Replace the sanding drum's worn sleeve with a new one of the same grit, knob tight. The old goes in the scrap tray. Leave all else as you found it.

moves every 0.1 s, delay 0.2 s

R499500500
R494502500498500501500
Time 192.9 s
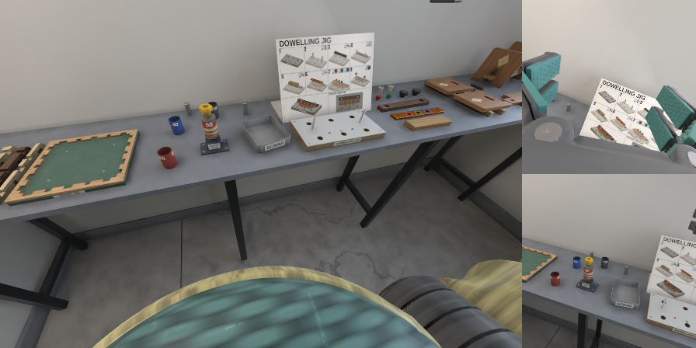C547 R565497381450508586586504550112e679565289

R485506500495500502495
R472512502490501503500
R461518503484503505496
R453522503479504507500
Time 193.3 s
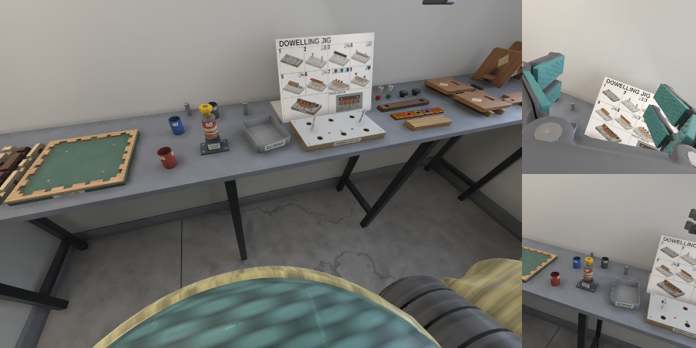C547 R559500382450513585586510549107e677560292

R451524503475505508496
R452524503474507508500
R451525503472509508495
R451524502471511508500
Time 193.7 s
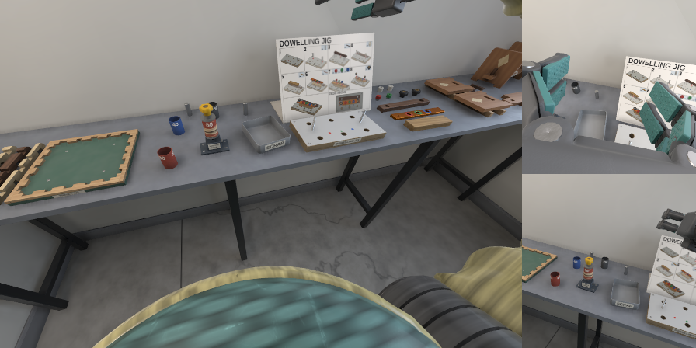C547 R538510383453537580587536534098e669540304

R453524502471513508495
R454524502472515507500e456455534
R454524503472516505495e452459535
R455524503473518504500
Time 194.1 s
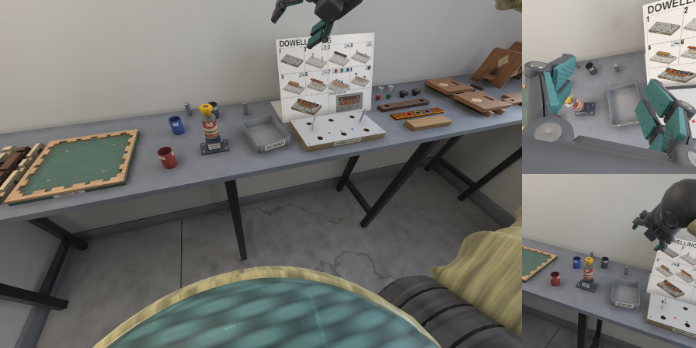C547 R518520384461563567584554498088e652519319

R455525502473519503496
R455524501474520502500
R455525502475522501495
R455527502477523499500
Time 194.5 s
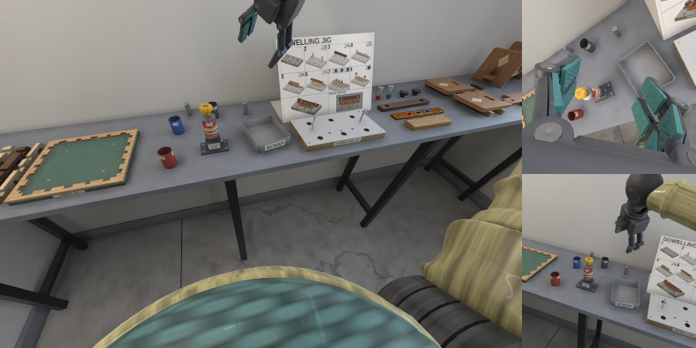C547 R499531386473585546575548454078e629503332

R455528502478523498496e438483528
R455528502480522497500e439490528
R456529503482521496497
R458531502485519495500
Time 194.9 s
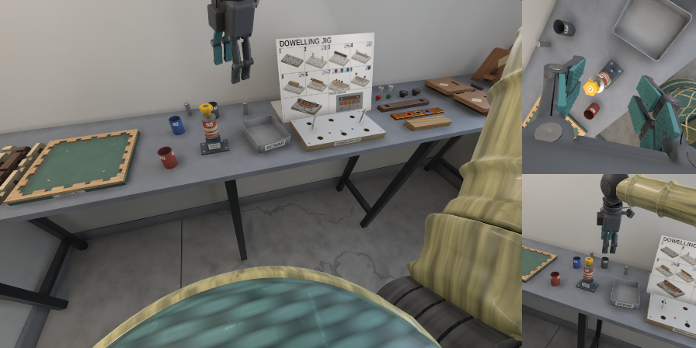C547 R479543387488597521553525419068e602495344

R461533501487517494500
R471529501490514495500
R483523501494509497500
R493514500497505499500
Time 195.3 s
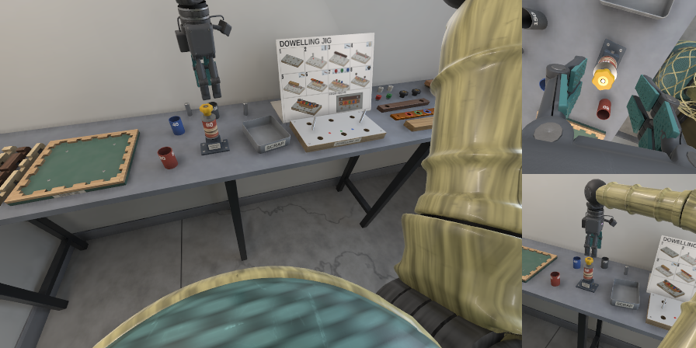C547 R464556387499600503532503405065e579494352

R498506500
hold
hold
R500500500500500500490
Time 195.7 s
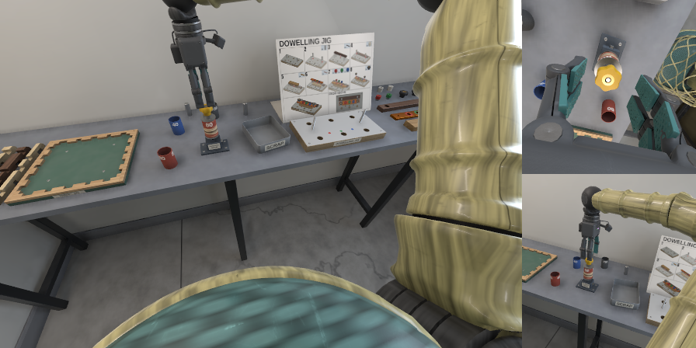C547 R461560388500600500527500404065e576495354

R499508500
R498516500500500500491e500508506
R499518500
R500515500
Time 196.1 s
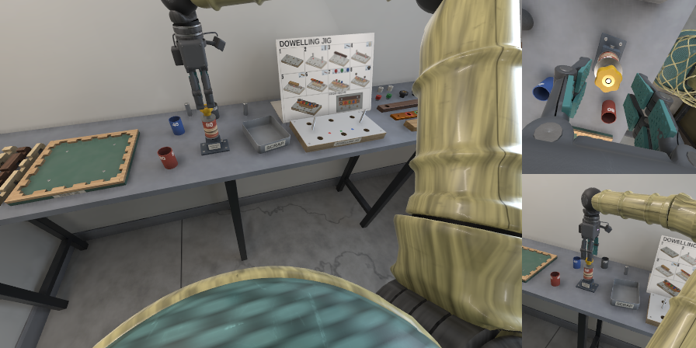C547 R461564388500600500527500404054e576497355

R500508499
hold
hold
R500500500500500500470
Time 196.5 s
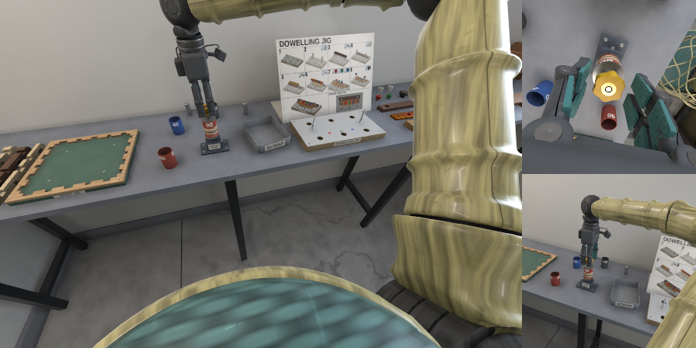C547 R461568388500600500527500404054e576499356

hold
hold
hold
hold
hold
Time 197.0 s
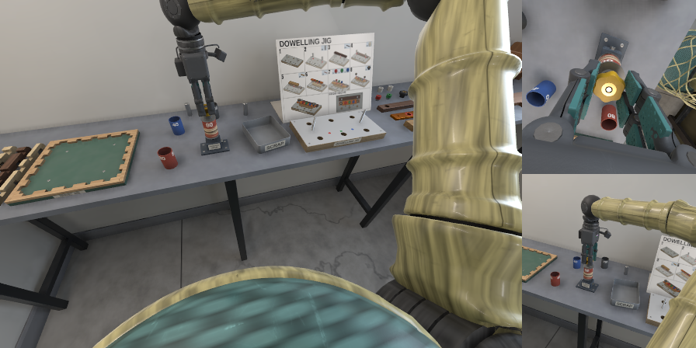C547 R461568388500600500527500404034e576499356

R499499499500492500500
R499499499500483500500
R499499499500474500500
R499499499499466500500
R500499500499457500500e504519511
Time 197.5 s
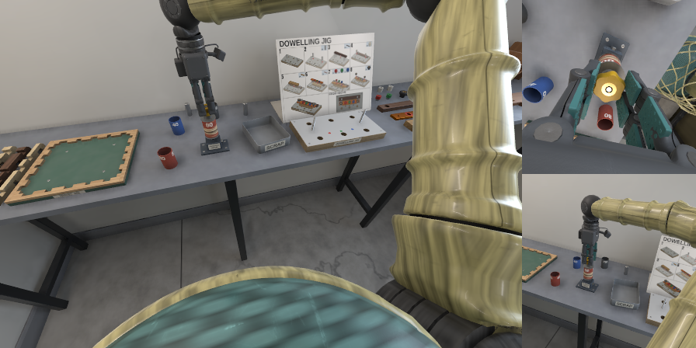C547 R461568388500600500541500409034e576500357

R499499499499449500500
R499499499499446500500
R499499499499446500500e503522512
R499499499499446500500
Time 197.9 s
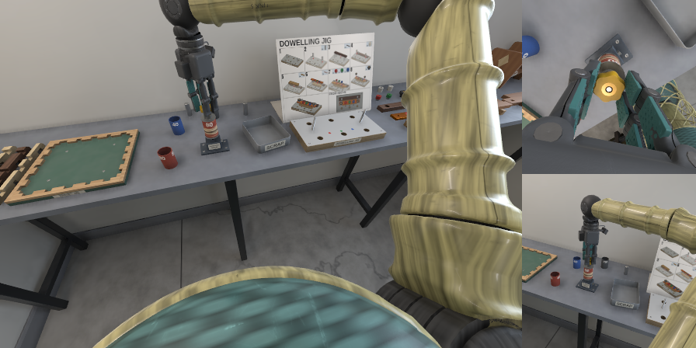C547 R461568388500600501588500453034e578508361

R499499499499446500500
R499499499499446500500
R499499499499446500500e500520509
R499499499499447499500
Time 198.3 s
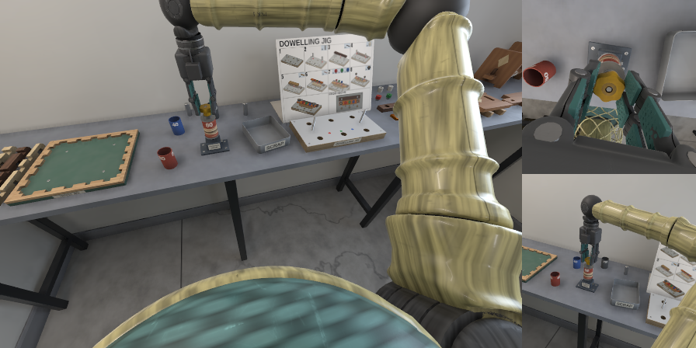C547 R461568388500600501595500530034e579516365

R499499499499447499500
R499499499499447500500e498518508
R499499499499446500500
R499499499499446500500
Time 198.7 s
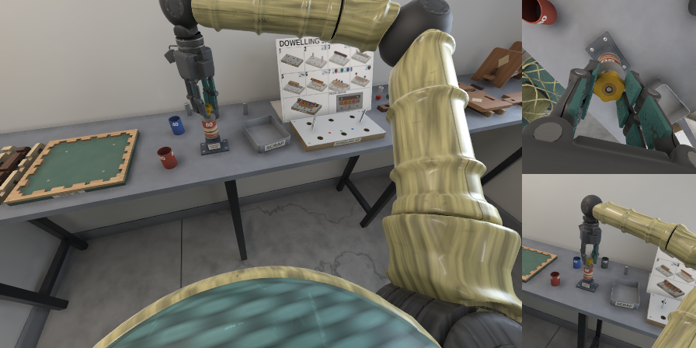C547 R461568388500600500545500589034e579524369

R499499499499446500500
R499499499499447500500e497516506
R499499499499446500500
R499499500499446500500
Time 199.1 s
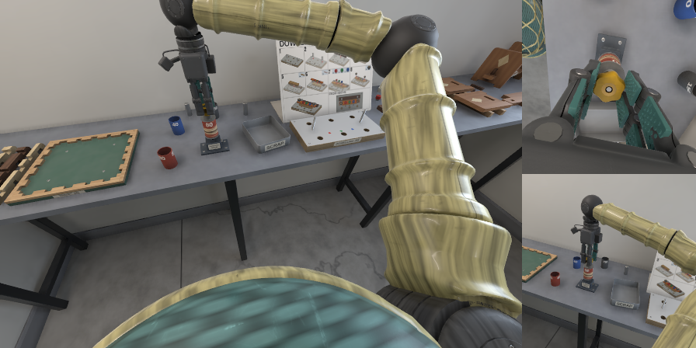C547 R461568388500600501468499595034e578530371

R499499500499447499500e497514505
R499499500499447499500
R499498500499447499500
R499498499500446499500e495514505
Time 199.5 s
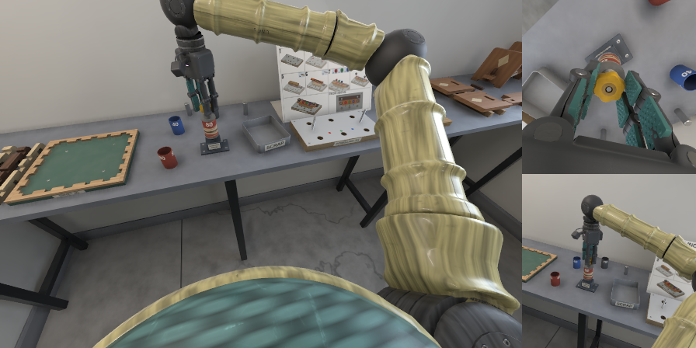C547 R461568388500600500410499543034e577536373

R499498499500446499500
R499498500500447499500
R499498499500454499500e499492498
R499499499500463499500e503474492
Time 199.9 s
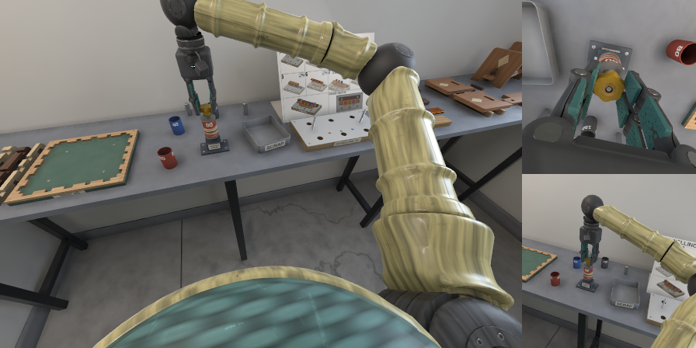C547 R461568388499600500406500466034e576542375

R499499499500478499500e503477493
hold
hold
R499499500500500499500
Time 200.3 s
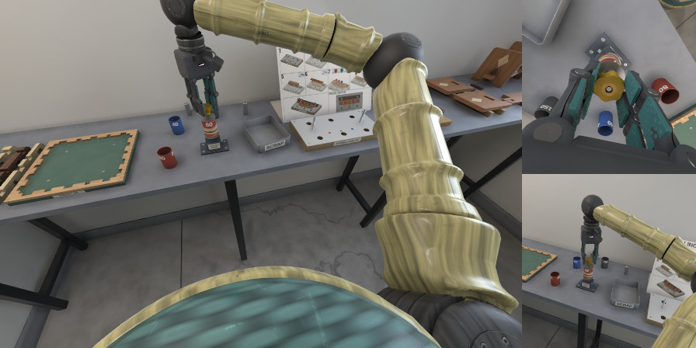C547 R461568388500600500430500428034e578534373

hold
hold
R499499499500500500515
hold
hold
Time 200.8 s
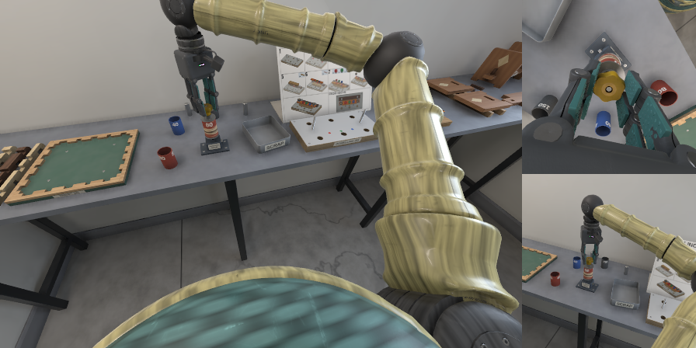C547 R461568388500600500431500428035e578535373

hold
R500500500500503500500
R500500500500517500500
R500500500500534499500
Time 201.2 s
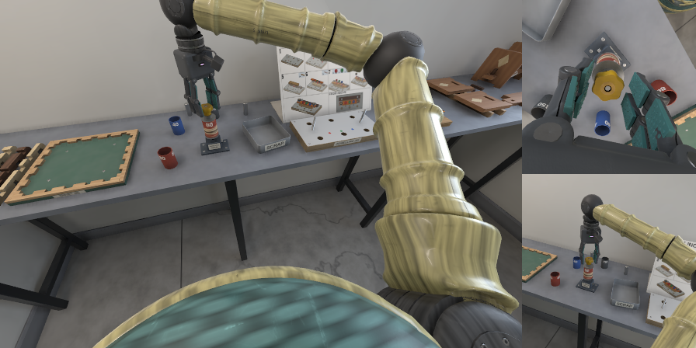C547 R461568388500600500430500429049e577534373

R500499500500546499500
R499500500501551500500
R500500500501553500500
R500500499500554500500
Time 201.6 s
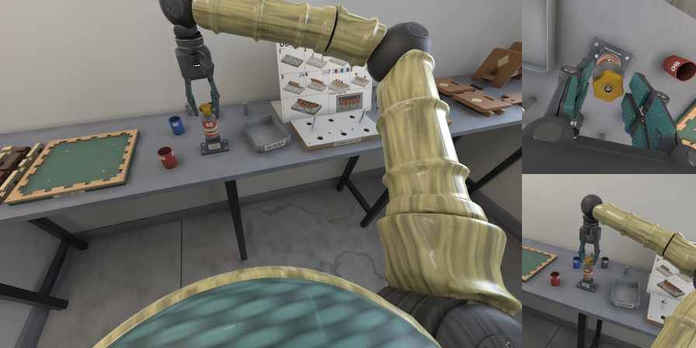C547 R461568388500600500402500483049e578529371

R500499500500554500500e502488495
R500499500500554500500
R500500500500553500500
R500500500501553500500
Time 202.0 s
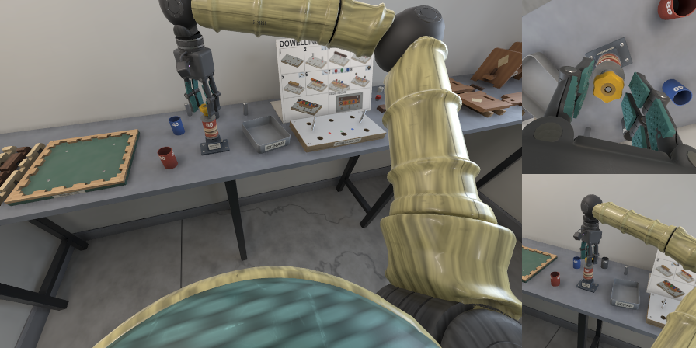C547 R461568388500600500419501559049e578523368

R500500499501554500500
R500500499500553500500
R500500500500553500500e499485493
R499499500501553500500
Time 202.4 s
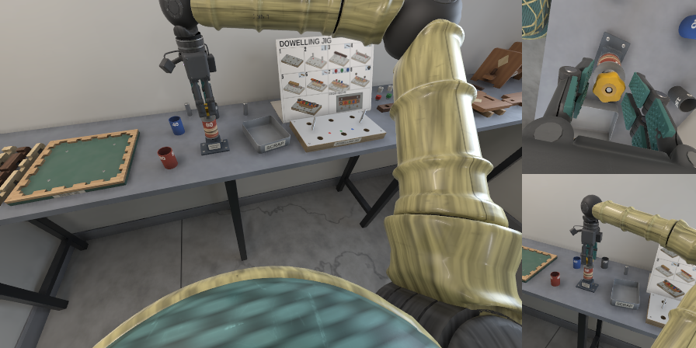C547 R461568388500600500485500599049e578515365

R500500500501553500500
R500500499500554500500
R500499500500553500500
R499499500500553500500e496482489
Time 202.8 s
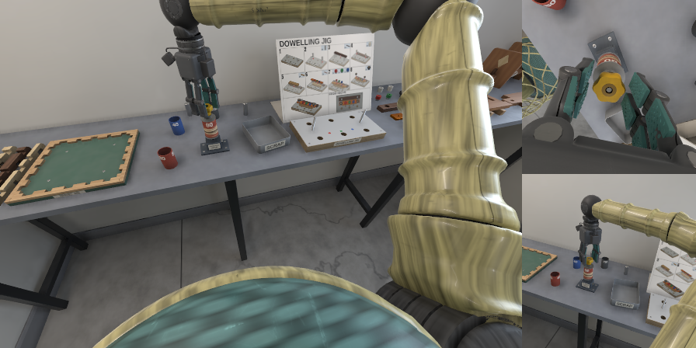C547 R461568388500600500560500580049e578507361

R499500499501553500500
R500500500501555500500
R500499500500556500500
R500500499500556500500e493478486
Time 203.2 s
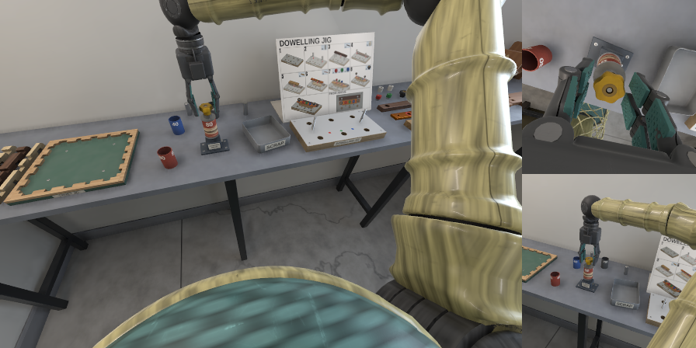C547 R461568388500600500599500512049e576498355

R500500500501556499500
R500500500501556499500
R500499499500555500500
R500499500500551500500
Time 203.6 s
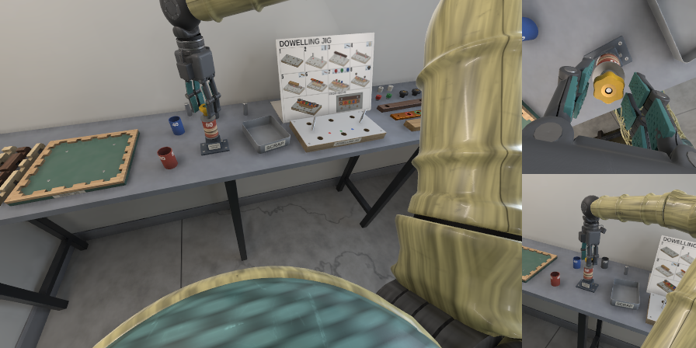C547 R461568388500600500575500434049e571488348

R500500500501542500500
R500500500501524500500e495491492
R500499499500508500500
hold
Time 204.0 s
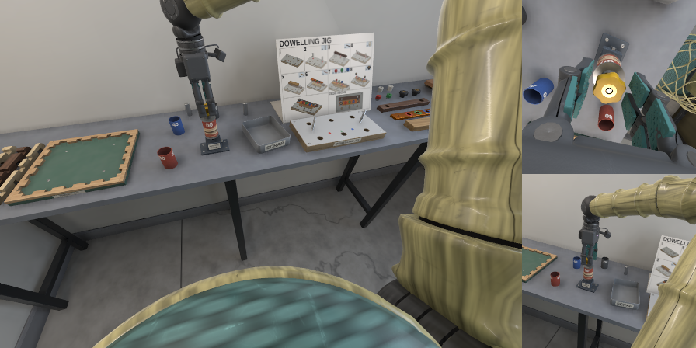C547 R461568388500600500526500403049e568480342

R500500500500500500483
R499500499
hold
hold
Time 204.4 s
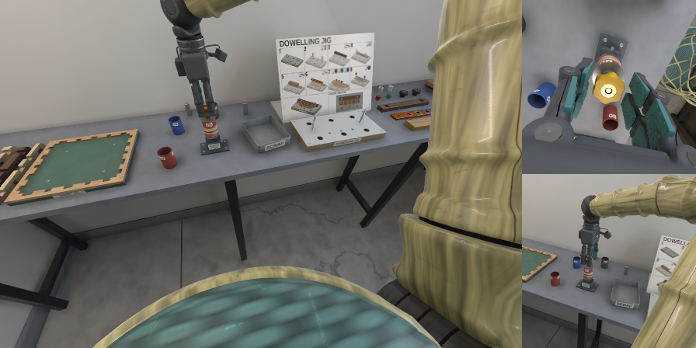C547 R461568388500600500525500403035e568480342

R500500500500496500500
R500500500500479500500
R500500500499462500500
R500500499499451500500
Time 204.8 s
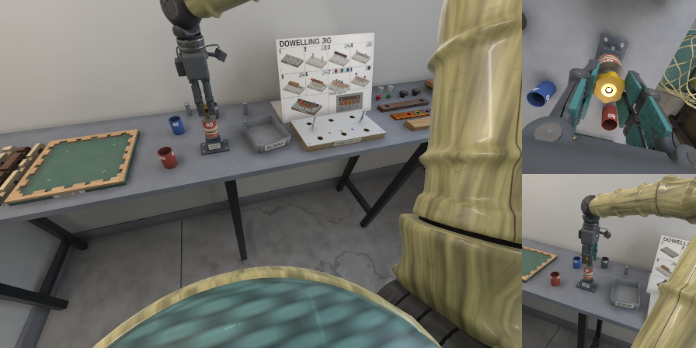C547 R461568388500600500537500407034e569482344

R500500499500446500500
R500500499500444500500
R500500499499444500500
R500500499499443500500
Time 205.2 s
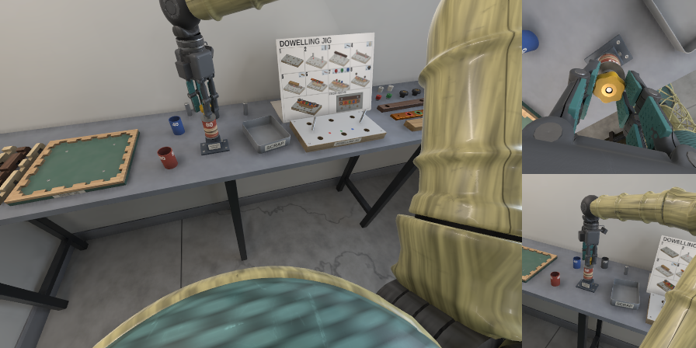C547 R461568388500600501591500458034e573491351

R500500499499444500500
R500500499499445500500e507526516
R500500499499446500500
R500500499499446500500
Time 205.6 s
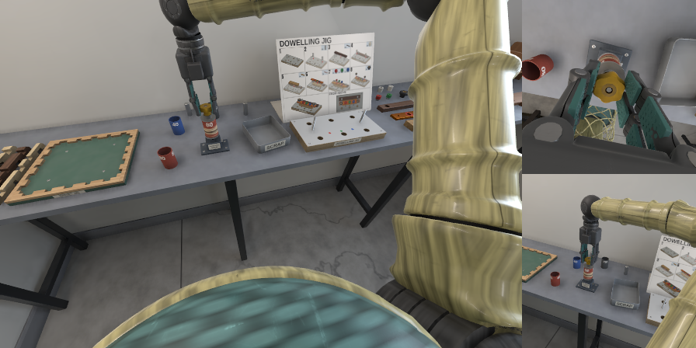C547 R461568388500600501592499539034e577501357

R499500499499447500500
R499500499499447500500
R500500499499446500500
R500499499499446500500
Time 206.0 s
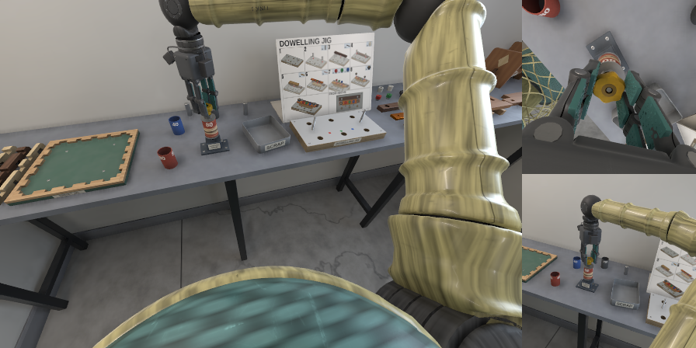C547 R461568388500600500536500593034e578510362

R500499500499447501500e502521510
R499499500499447501500
R499499500499447500500
R499499499500446500500
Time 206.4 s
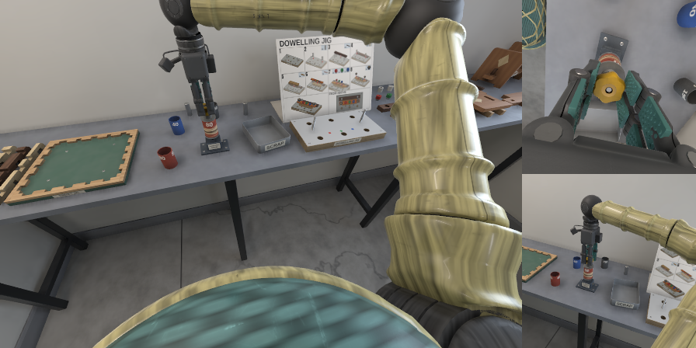C547 R461568388500600500459500591034e579518366

R499499499500447500500e500519508
R499499500499447500500
R499499500499446500500
R499499500500446500500
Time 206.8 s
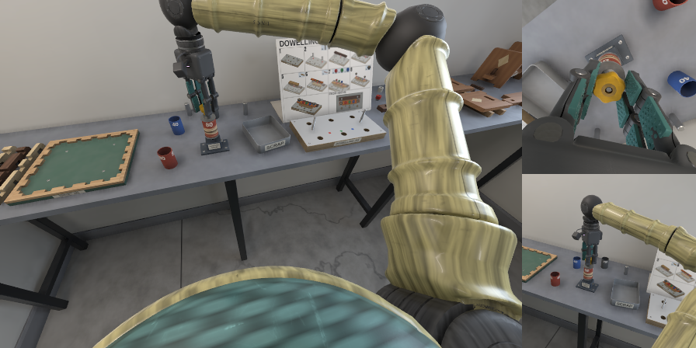C547 R461568388500600500406500534034e578526369

R499499500500447500500
R499499500500448500500
R499499500500451500500e498515505
R499499500500461500500
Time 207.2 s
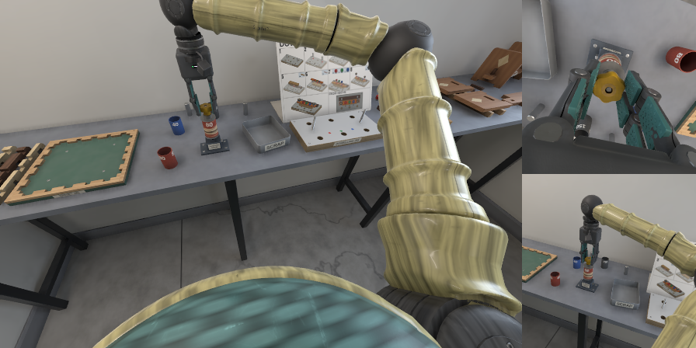C547 R461568388500600500409500458034e578531371

R499499500500479500500
R499499500500493500500
hold
hold
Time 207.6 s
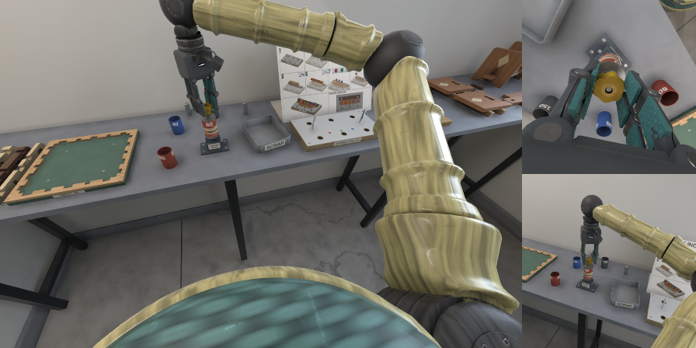C547 R461568388500600500431500428034e577534373

R499499500500501500515
hold
hold
R500500499
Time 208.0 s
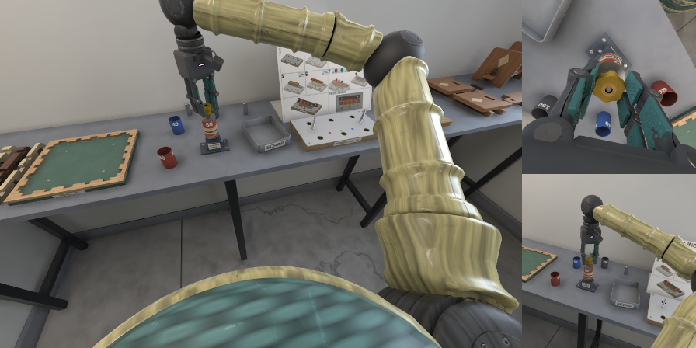C547 R461568388500600500431500428050e577534373

R500500499500507500500
R500500500500523500500
R500500500500538500500
R500500499500547500500
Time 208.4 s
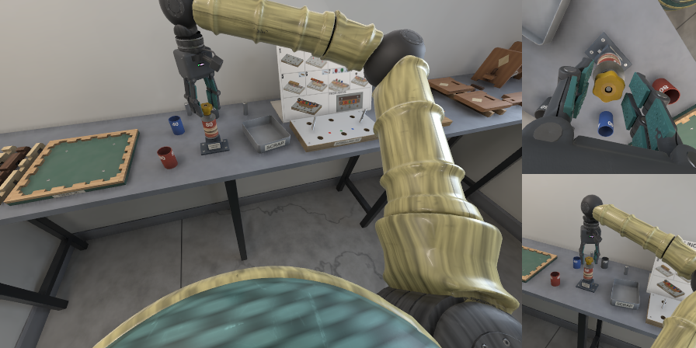C547 R461568388500600500421500439049e577533372

R499499499500551500500e502488496
R499500500500553500500
R500500500501553500500
R500500500501553500500
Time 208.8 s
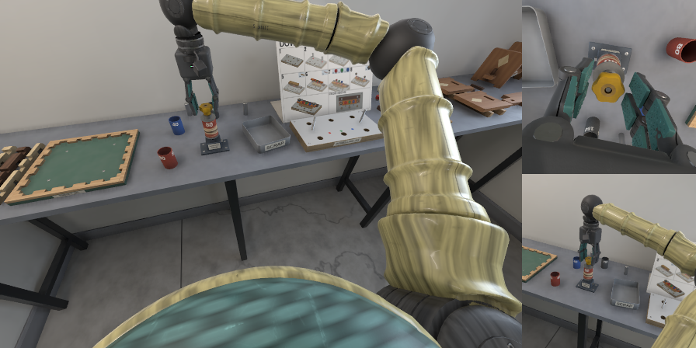C547 R461568388500600500400500508049e578528370

R500499499500554500500e501486494
R500499500500554500500
R500500500500554500500
R500499499500554500500
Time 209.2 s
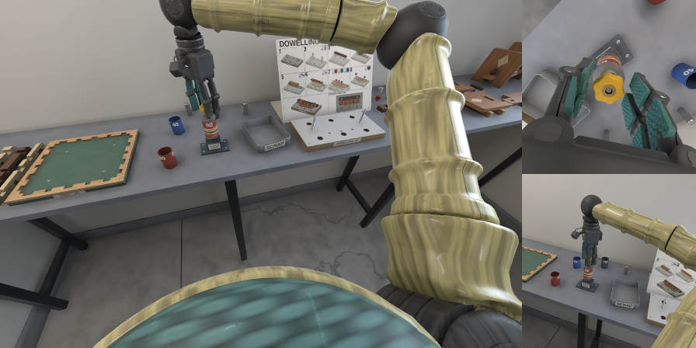C547 R461568388500600500436500577049e578521367

R500499500501554500500e500485493
R500500500501553500500
R500500500500553500500
R500499500500553500500
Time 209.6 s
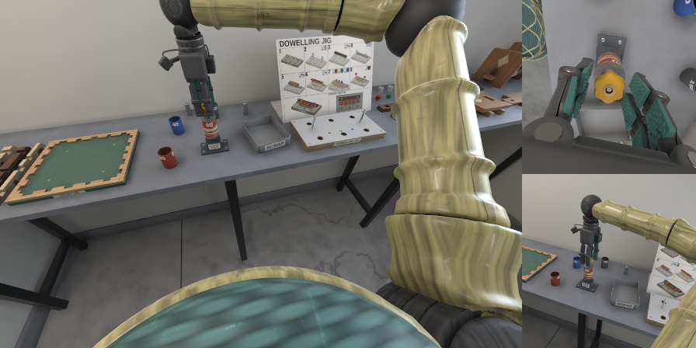C547 R461568388500600500511500599049e578514364

R499499499500554500500
R499500499501553500500
R500500500501553500500
R500499500500554500500e496481489
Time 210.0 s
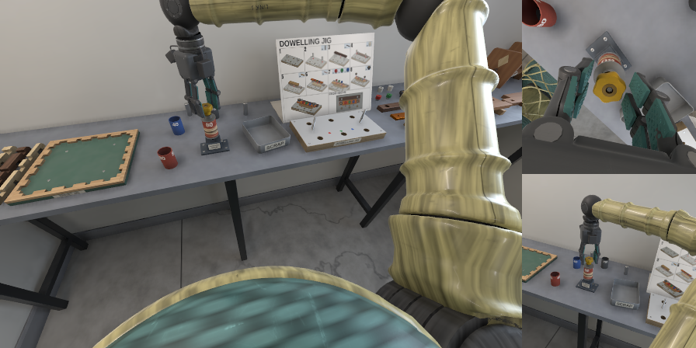C547 R461568388500600500578500562049e577505359

R500499500500556500500
R500500500500556500500
R500500499501556500500
R500499499501556499500
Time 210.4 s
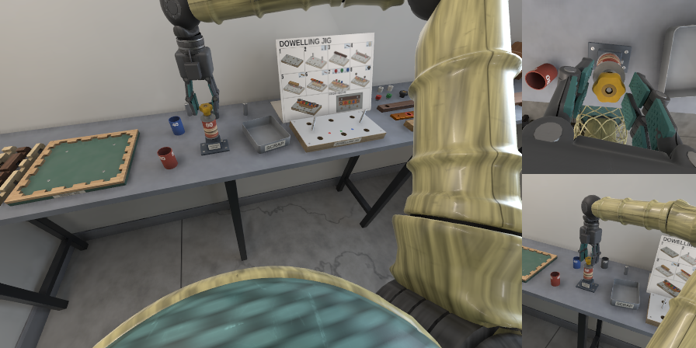C547 R461568388500600500599500485049e575496354

R500499500500556499500e490478483
R499499500500552500500
R500500500501547500500
R500499500501534500500
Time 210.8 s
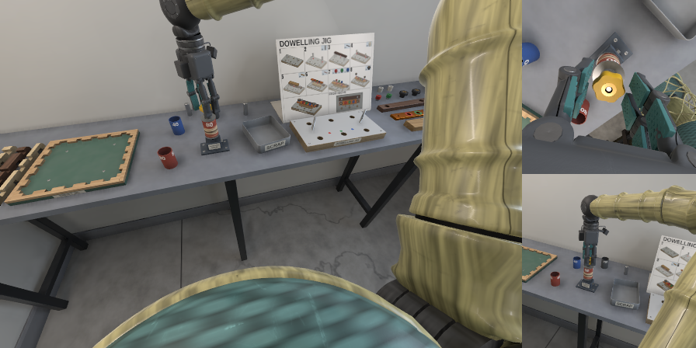C547 R461568388500600500557500418049e571486347

R500499500500516500500
R500500500500504500500
R500501500
R499500499500500500482
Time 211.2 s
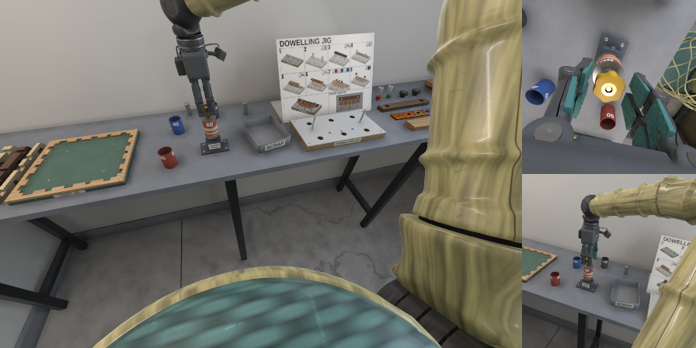C547 R461568388500600500529500404049e568481343

hold
R500500500
hold
R500500500500490500500
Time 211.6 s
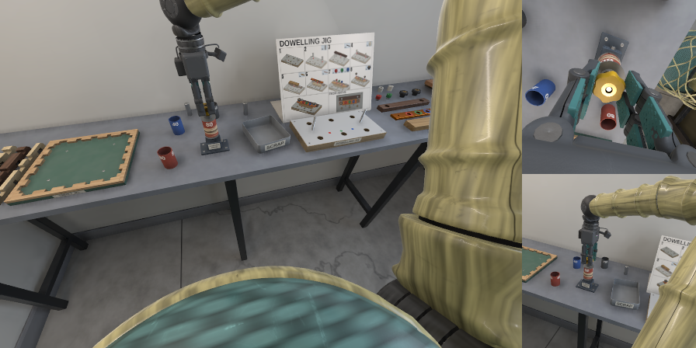C547 R461568388500600500528500404034e568481343

R500500500500474500500
R500500500500459500500
R500500500499449500500
R500500500499445500500
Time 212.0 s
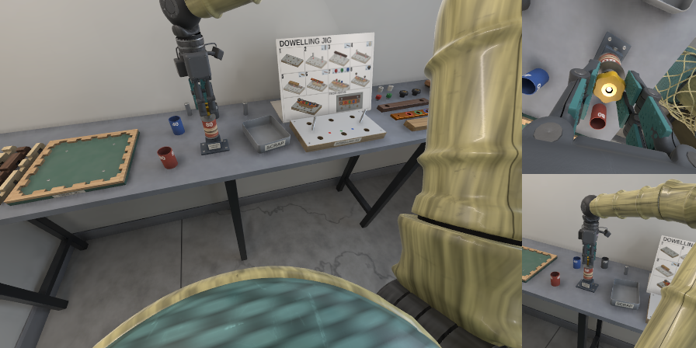C547 R461568388500600500559500420034e571485347

R500500500500444500500
R500500500500444500500e510526518
R500499500499444500500
R500499500499444500500
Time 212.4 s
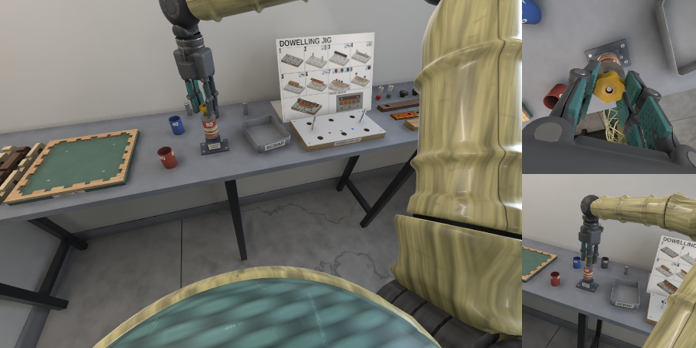C547 R461568388501600501599500489034e575496354

R499499500499445501500
R499499500499446501500
R499499500500447500500
R499499500500447500500
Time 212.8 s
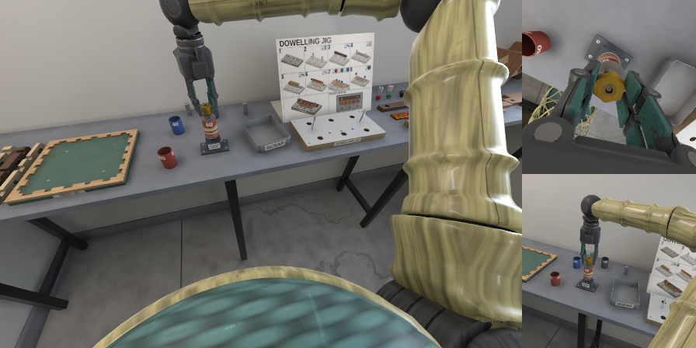C547 R461568388500600500576500565034e577505360

R499499500499447500500e503523512
R499499500499446501500
R499499500499447501500
R499499499500447500500
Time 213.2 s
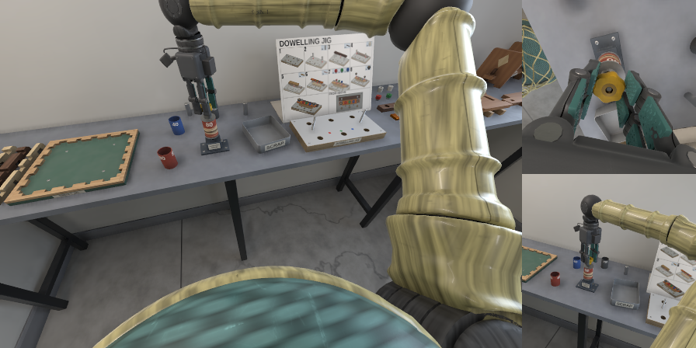C547 R461568388500600500507500600034e578514364

R499499499500446500500
R499499499499447500500
R499499499499447500500
R499499499499447500500e500519508
